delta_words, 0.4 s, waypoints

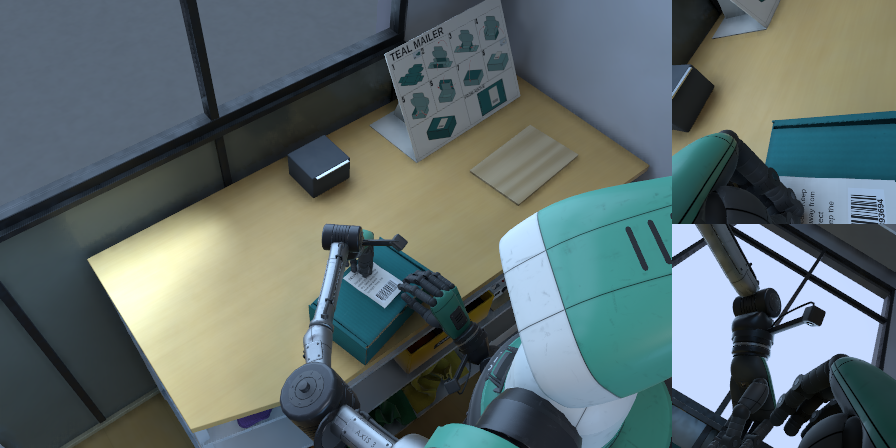R 139 1089 691, -73 20 65, -16 -98 13, 21, tips 15 26 124, 21 63 125, 4 62 125, -13 64 121, -27 65 110. L 61 1116 762, 11 98 -16, -16 -14 -98, 0, tips 13 -41 124, 21 -48 125, 4 -47 123, -12 -48 120, -28 -53 109. Base. Camera 1205, 0 78 62, 100 0 0

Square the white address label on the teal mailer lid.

R right 5 down 1 near 4 tipaway 0 close 5t500504499i500500501m500500500r500500500l500500500 L left 1 down 11 near 3 tipnear 1t503490497i500502499m500499501r500497501l500500500 B500500500
